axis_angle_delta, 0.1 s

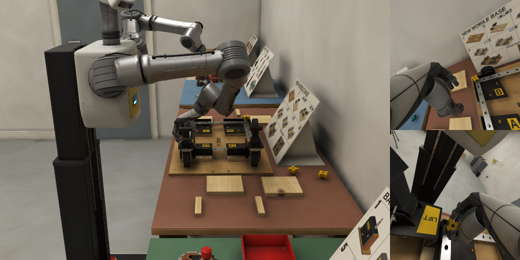R 298 103 903, -2 -1 -100, -94 33 2, 26, tips 15 27 134, 26 67 135, 7 70 135, -11 46 60. L 429 482 1076, 4 0 -100, -94 -33 -4, 46, tips 14 -20 134, 26 -82 136, 6 -82 135, -11 -43 71. Base. Camera 402 -1508 1508, -4 94 -33, 100 3 -2

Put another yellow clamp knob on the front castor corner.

right position: 0.0 0.0 -0.1; rotation: -0.40 0.18 -0.90 0.1; gripper: 2.8; thumb: 0.0 -0.1 0.0; index: 0.0 0.1 0.0; middle: 0.0 0.1 0.0; ring: 0.0 -0.1 0.1
left position: 0.0 0.0 0.0; gripper: 4.6; thumb: 0.0 0.0 0.0; index: 0.0 0.0 0.0; ring: 0.0 0.0 -0.1
base: 0.0 0.0 0.0
